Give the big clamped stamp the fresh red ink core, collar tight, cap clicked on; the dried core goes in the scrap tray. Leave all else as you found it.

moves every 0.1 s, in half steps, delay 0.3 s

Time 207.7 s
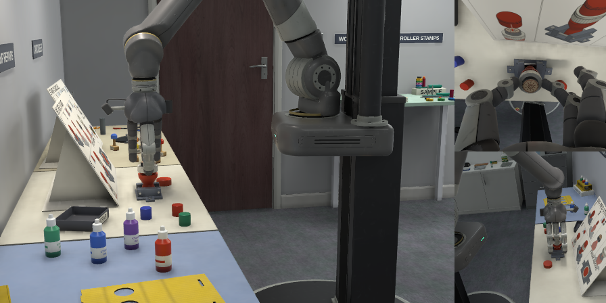C511 R453577612500600502479498598041t500467675i530591677m500531677r470592677e519443645

Ri500493501r500493501
hold
hold
R502498501499488502500
R502498501499474502500
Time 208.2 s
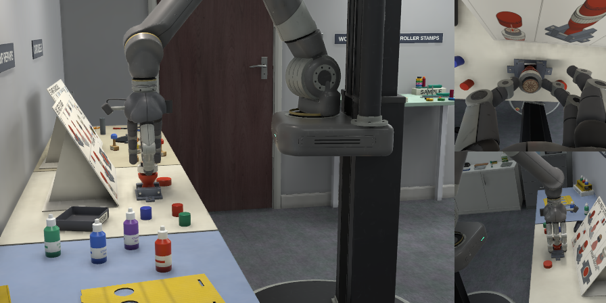C511 R453577612500600502479498598041t500467675i530579679m500531677r470580679e519443645

R500498500500458500500
R500498500501440498500
R502498501500420500500
R502498501500404500500
R500496500500396500500
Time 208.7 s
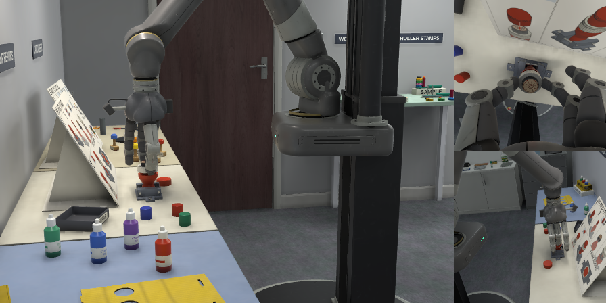C511 R453577612499600502461498592041t500467675i530578679m500531677r470578679e519443646

R500498500498396499500
R500498500498396499500
R500496500500396500500
R500496500500396500500
R500496500500396500500
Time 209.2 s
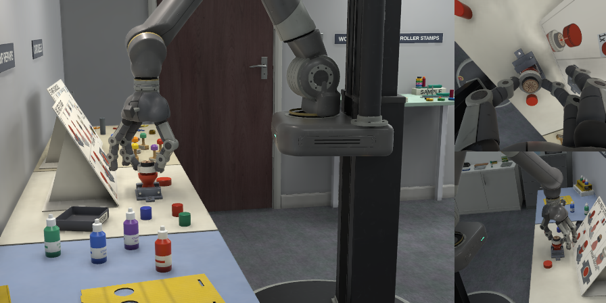C511 R453577612498600500404498527041t500467675i530578679m500531677r470578679e518443650

R500496500500396500500
R500496500500396500500e484506530
R500496500500396500500
R500496500500396500500
R500496500500396500500
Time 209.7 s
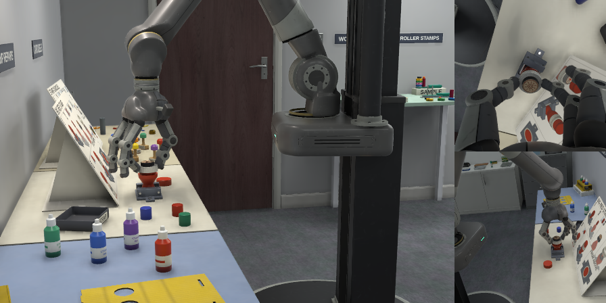C511 R453577612498600499420498441041t500467675i530578679m500531678r470578679e515443656

R500496500500394500500
R500496500500396500500
R500496500500396500500
R500496500500396500500
R501496498500396500500
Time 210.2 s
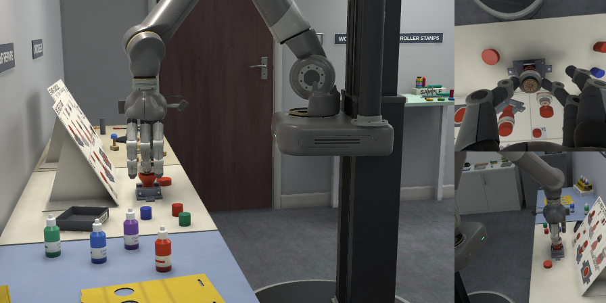C511 R453577612500600498518498402041t500467675i530578679m500531678r470578679e511445664

R501496498500396500500
R500496500500398500500
R500496500500414500500
R501496498500436500500
R502494501502466501500
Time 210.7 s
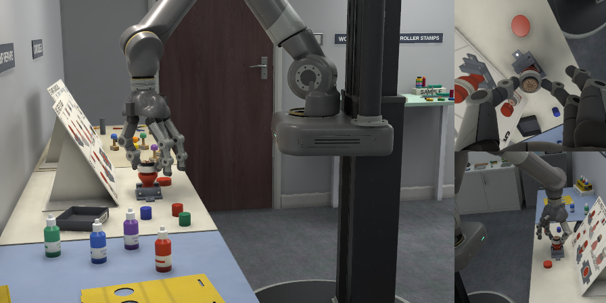C511 R453577612502600499593498462041t500467675i530578679m500531678r470578679e506449671

R502496501500490500500
R501496498500498500500
R500498500
hold
hold
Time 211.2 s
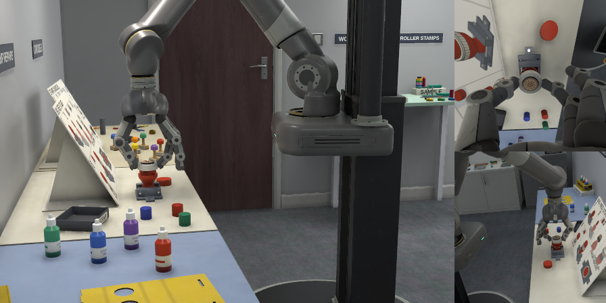C511 R453576612502600500599498512041t500467675i530578679m500531677r470578679e504451675

R500496500
R500492500
R500486500
R502482501
R502478501
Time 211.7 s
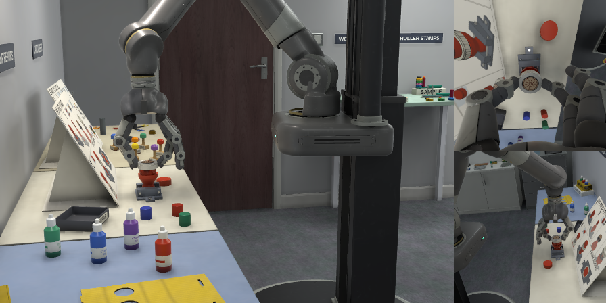C511 R453575612502600500599498512041t500467675i530578679m500531677r470578679e504451675

R501476498500502500500
R506474485500506500500
R517478468500510500500
R528498449500514500500
R536522435500516500500
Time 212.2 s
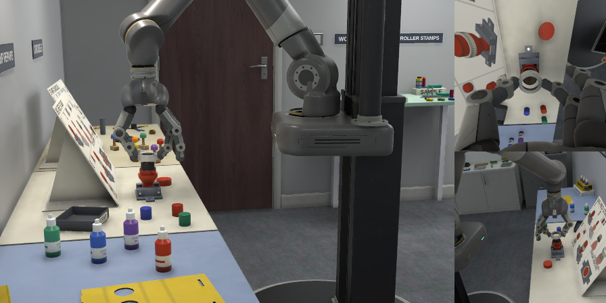C511 R454570612502600500599498511041t500467675i530578679m500531677r470578679e508448675

R539540430500516500500
R539550435500518500500
R532556447500518500500
R525560457498516499500
R516554472497514501500e468526479
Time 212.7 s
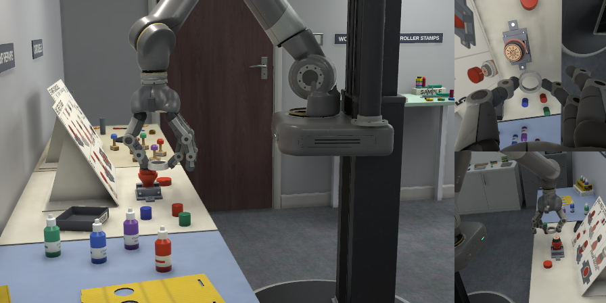C511 R462574596502600500600498496041t500467675i530578679m500531677r470578679e506449666

R507546488499512502500
R502536497
R501526498498502499500
R500518500
R499510502
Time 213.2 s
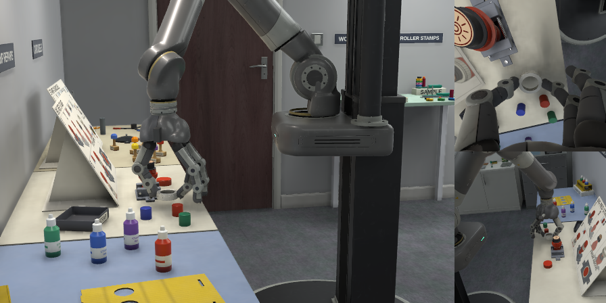C511 R467588588502600500598498483041t500467675i530578680m500531677r470577680e497455657

hold
hold
Rt500524492i500496500m500463485r500496500
Rt500508498i500499500m500487497r500499500
R500500500500502500500t500499500i500501500m500501500r500501500
R500498500t500498500m500502500
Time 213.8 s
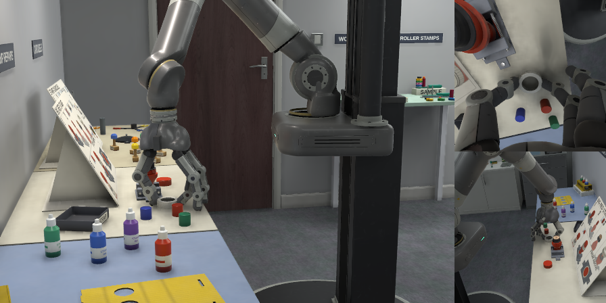C511 R467592588502600499598498482041t500467675i530577680m500531677r470577680e495458656

R500498500500502500500t500497500m500502500
R500498500t500496500m500502500
R500494500t500491500i500518495m500507500r500518495
R500488500i500531489r500531489
R500478500i500533486r500533486
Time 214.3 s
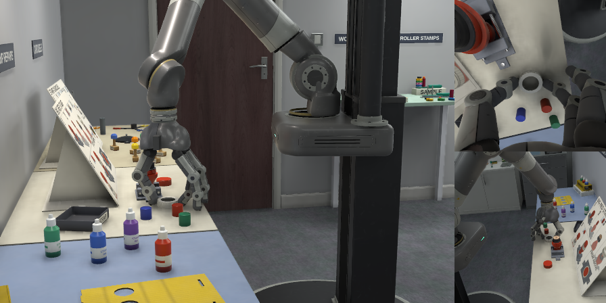C511 R468592588502600499598498481047t500465675i530578679m500535678r470578679e495457656

R499470502t500498500i500523488r500523488
R497458505i500514491r500514491
R493448512i500511492r500510492
R483440529i500509493r500509493
R475440546500502500500
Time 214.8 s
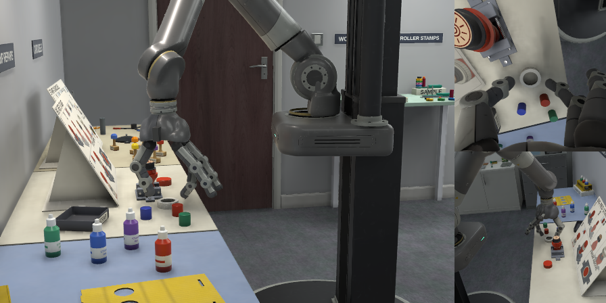C511 R467586588502600499598498480061t500457675i530613666m500541678r470613666e497455658

R467448560500514500500
R464456565501524498500r500502499
R463468566501532498500i500501499
R464480565501536498500
R473502549501532498500
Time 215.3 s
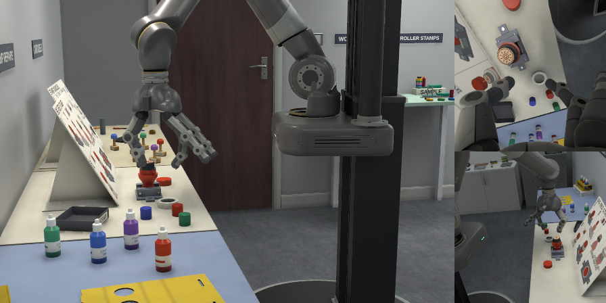C511 R461571599501600499596498473062t500456675i530624658m500541678r470624657e507448666

R482520531500528500500
R492528514500516500500
R498526503
R500522500
R500518500
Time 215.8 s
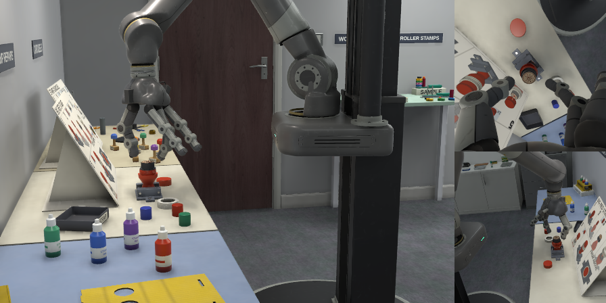C511 R453570612502600498585497447062t500456675i530624657m500541678r470625657e511446671

R500510500
R500506500
hold
hold
hold
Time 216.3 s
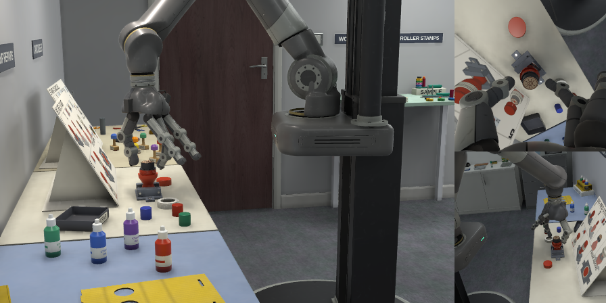C511 R453575612502600498585497447062t500456675i530624657m500541678r470625657e508448671

R500500500500502500500t500508500m500492500
Rt500511500m500488500
Rt500512500m500488500
R500500500500502500500t500511500m500488500
Rt500511500m500489500
R500498500t500501500m500497499r500499501
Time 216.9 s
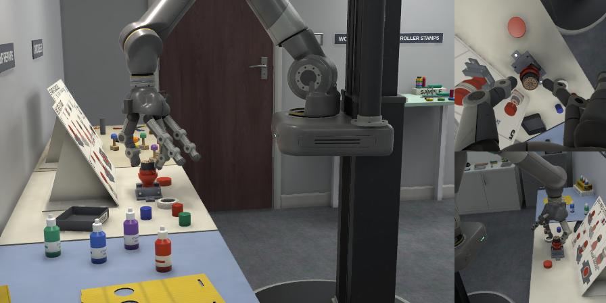C511 R453575612502600498584497446047t500463676i530624657m500533678r470625657e507448671

R502494501t500504499i500496504m500493498r500497503
R502488501t500507497i500493506m500487495r500493506
R500478500t500509497i500493506m500486495r500491507
R502472501500502500500t500510497i500492506m500487496r500492507
R523480509500510500500i500492506r500492506
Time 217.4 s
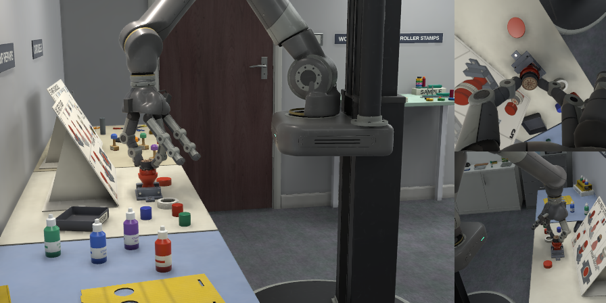C511 R453575612502600498584497445030t500471676i530623658m500524678r470623658e508448670

R545492518500518500500i500492506r500492505
R561512522500522500500t500509498i500492505r500492505
R566534525500524500500i500492505r500492505
R552558522501526498500i500492505r500492505
R532570512501526498500i500492504r500492505
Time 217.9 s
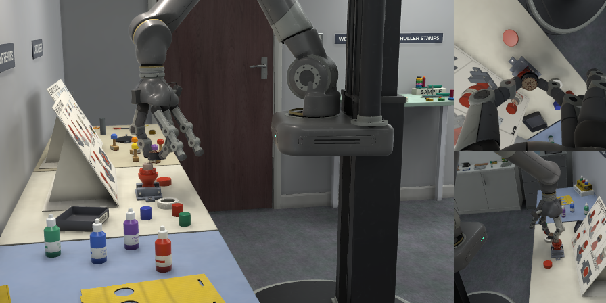C511 R460570615502600498578498438028t500472675i530611668m500523677r470610668e516443670

R516566505500524500500
R508552502500520500500
R502538501500512500500i500495502r500499500
R500528500
R500516500
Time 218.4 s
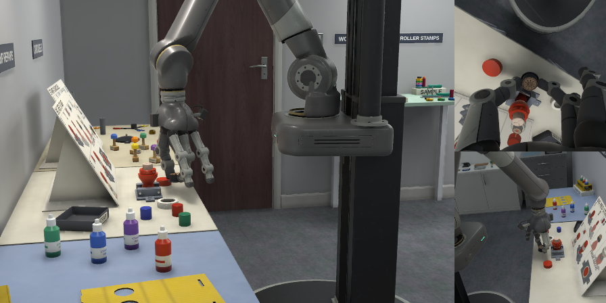C511 R470586619502600498561497421028t500472675i530599674m500523677r470600675e516443668

R500508500r500498501
hold
hold
R500500500
hold
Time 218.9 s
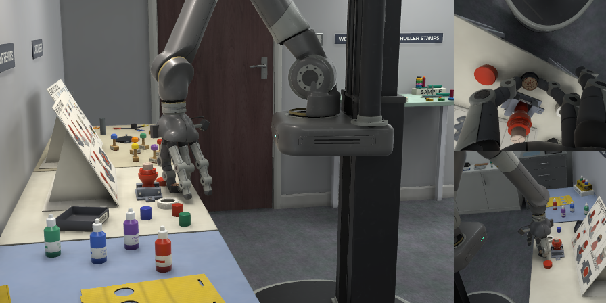C511 R470592619502600498558497419028t500472675i530595676m500523677r470598675e510446667

Rt500507498m500490497r500499500
Rt500502499m500497499
Rt500499500m500501500r500501500
R500498500500502500500t500498500m500502500r500501500
Rt500496500m500503500
R500494500t500495500m500504500
R500486500t500493500i500514493m500507500r500513492
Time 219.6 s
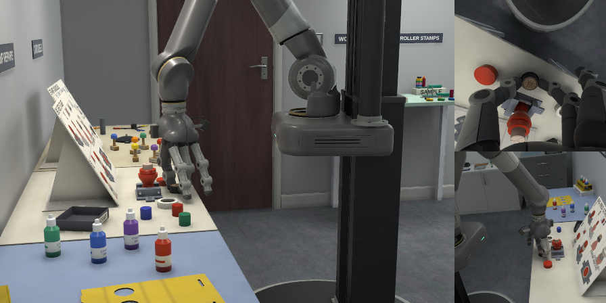C511 R470592619502600498558497419030t500471675i530595676m500525678r470597676e510446667

R500476500t500496500i500520489r500520487
R498468499i500522486r500520487
R482458494498502499500i500515489r500515489
R465450489498506499500i500511491r500510492
R447442483498506499500
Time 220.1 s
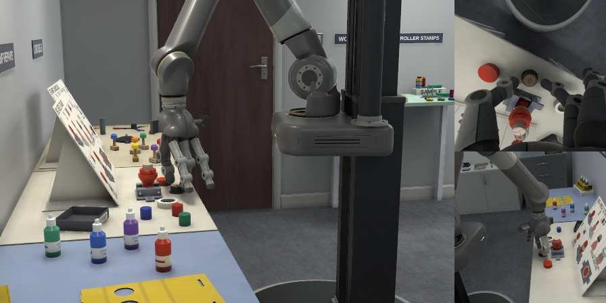C511 R470588619501600498558498418044t500465676i530610668m500532678r470611668e513445667

R438442475498506499500t500499500
R442456477498508499500i500502498
R454476484r500501499
R473502491500502500500
R490522497
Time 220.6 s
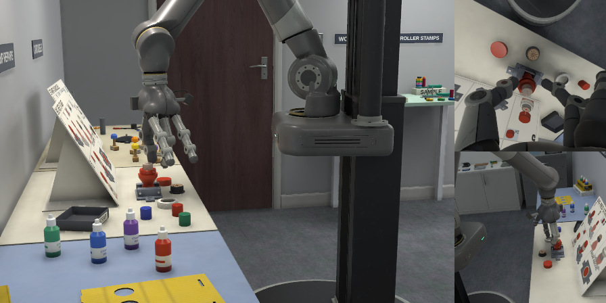C511 R460575615502600496554496416045t500465676i530623658m500533678r470623658e515443668

R500522500
R502514501
hold
R500502500
hold
